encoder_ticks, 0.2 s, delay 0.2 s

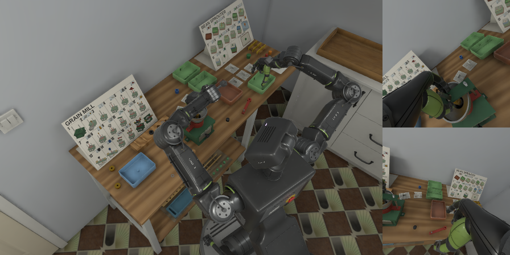R joints 144 71 -108 109 -82 81 -127, 439 -311 320, 4 25 -97, 98 -18 -1, 53, tips 15 0 125, 15 92 125, 7 44 74, -10 40 66, -21 39 60. L joints 121 9 -108 89 84 -77 92, 528 -20 198, 0 -2 -100, -98 -20 1, 23, tips 15 -27 124, 23 -65 125, 6 -64 125, -10 -43 56, -22 -41 51. Torso joints 337. Base. Camera -218 490 1287, 49 -31 -81, -55 -83 -1
3684,2857,815,3287,1113,2974,608,53,15,0,125,15,92,125,7,44,74,-10,40,66,-21,39,60,3425,2149,817,3057,3003,1174,3091,23,15,-27,124,23,-65,125,6,-64,125,-10,-43,56,-22,-41,51,337,0,0,2048

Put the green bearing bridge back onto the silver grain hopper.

3685,2857,815,3287,1113,2974,608,53,15,0,124,15,92,125,7,44,75,-10,40,66,-21,39,60,3420,2149,814,3061,2994,1177,3101,8,17,-46,119,22,-55,122,5,-55,121,-10,-43,55,-21,-41,52,337,0,0,2048
